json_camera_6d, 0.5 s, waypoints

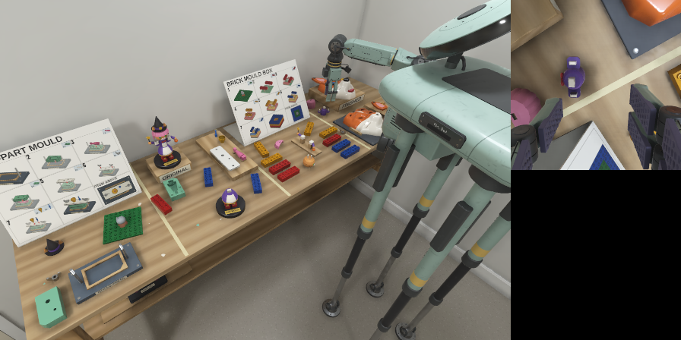R 366 -376 1465, 1 74 67, 10 67 -73, 58. Base. Camera 840, -1 -74 -67
{"arm": {"position": [0.366, -0.376, 1.465], "rotation": [0.995, -0.075, 0.072, 0.104, 0.670, -0.735], "gripper": 0.058}, "base": [0.000, 0.000, 0.000]}

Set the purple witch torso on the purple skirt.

{"arm": {"position": [0.362, -0.365, 1.518], "rotation": [0.994, -0.078, 0.077, 0.109, 0.672, -0.732], "gripper": 0.047}, "base": [0.000, -0.001, 0.000]}
